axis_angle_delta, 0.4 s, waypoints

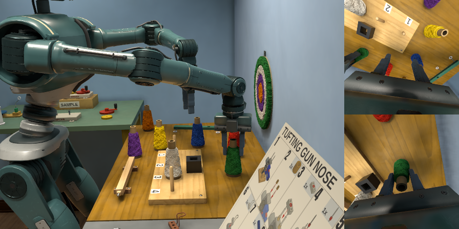R 594 -42 79, 0 0 -100, 98 -21 0, 40. L 456 121 185, 0 0 -100, -26 97 1, 58. Base. Camera 469 -1127 494, -6 97 -26, 100 5 -5

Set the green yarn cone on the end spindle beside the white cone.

right position: -2.1 -1.7 5.2; rotation: 0.01 0.06 -1.00 5.8; gripper: 3.5
left position: 0.0 0.0 0.0
base: 0.0 0.0 0.0
